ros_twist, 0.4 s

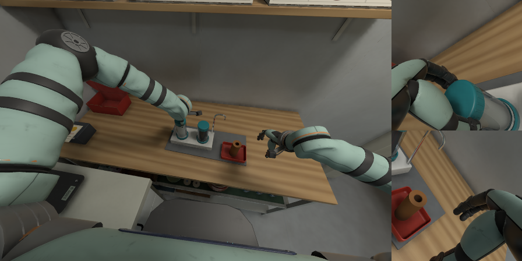R 385 -234 213, 0 0 -100, 99 14 0, 67, tips 12 -1 104, 18 78 106, 4 79 105. L 524 133 171, 0 1 -100, -91 -42 0, 51, tips 13 -7 105, 18 -70 105, 4 -70 105. Base. Head 6 50. Camera 89 6 666, 61 7 -79, 10 -99 -1

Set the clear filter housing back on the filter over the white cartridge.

right_twist: {linear: {x: 0.000, y: 0.000, z: 0.000}, angular: {x: 0.00, y: 0.00, z: 0.00}}
right_gripper: {position: 0.066}
right_thumb: {thumb_x: 0.000, thumb_y: 0.000, thumb_z: 0.000}
right_index: {index_x: 0.000, index_y: 0.000, index_z: 0.000}
right_middle: {middle_x: 0.000, middle_y: 0.000, middle_z: 0.000}
left_twist: {linear: {x: -0.002, y: 0.001, z: 0.000}, angular: {x: -0.01, y: 0.00, z: -2.09}}
left_gripper: {position: 0.035}
left_thumb: {thumb_x: -0.001, thumb_y: 0.005, thumb_z: 0.001}
left_index: {index_x: 0.000, index_y: 0.000, index_z: 0.000}
left_middle: {middle_x: -0.002, middle_y: -0.003, middle_z: 0.000}
cmd_vel: {linear: {x: 0.000, y: 0.000}, angular: {z: 0.000}}
head: {pan: 0.00, tilt: 0.00}
